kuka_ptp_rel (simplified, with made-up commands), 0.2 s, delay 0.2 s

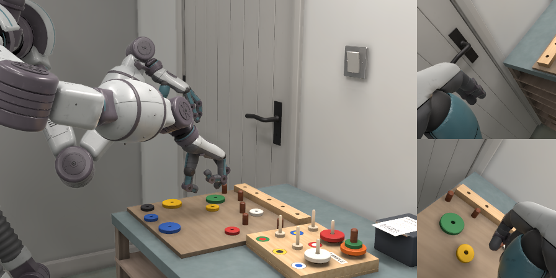R joints 95 62 -93 116 -127 46 -144, 657 -201 84, 0 -1 -100, 86 51 0, 32, tips 24 22 136, 24 94 138, 8 55 93. L joints 43 -24 17 138 -19 -115 -32, 561 217 207, 0 0 -100, -100 0 0, 119, tips 21 13 152, 30 -130 154, 6 -130 154. Torso joints 495. Base. Camera 634 -1710 571, 2 97 -22, 100 -2 0

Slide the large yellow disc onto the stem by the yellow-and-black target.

R: PTP_REL {A1 -1.68, A2 -0.98, A3 -0.75, A4 2.68, A5 -1.95, A6 -0.49, A7 -1.42}
R: GRIP(32.0)
